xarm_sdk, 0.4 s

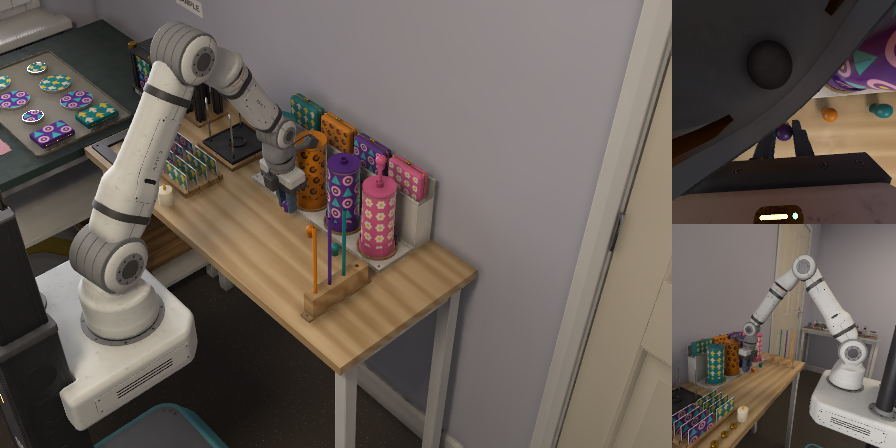R 550 76 53, 10 0 -99, 0 -100 0, 23. Base. Camera -421 -1155 1359, 51 56 -66, 74 -67 0
arm.set_servo_cartesian([550.2, 76.1, 53.4, 179.9, -5.7, 0.0])
arm.set_gripper_position(175)
base.move(0.0, 0.0, 0.0)

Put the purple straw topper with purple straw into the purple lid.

arm.set_servo_cartesian([519.4, 7.5, 115.0, 179.9, -5.6, 0.0])
arm.set_gripper_position(145)
base.move(0.1, 0.0, 0.0)
